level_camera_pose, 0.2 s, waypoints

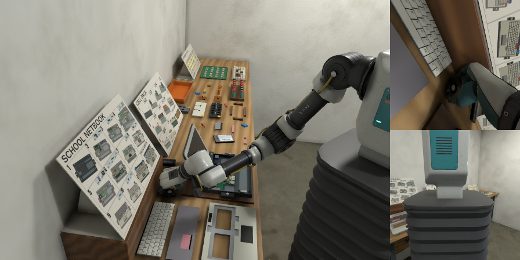R -71 793 889, -4 91 42, -99 2 -14, 22, tips 15 22 124, 14 73 125, 6 44 64, -10 41 57, -21 41 52. Base. Camera 810, 2 50 87, 100 -3 0
R482698472496591542401502486022t500500500i500500500m500500500r500500500l500500500 B500500500

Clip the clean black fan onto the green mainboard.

R482688472496591542401502486007t500512498i502487498m500501499r499501499l500501499
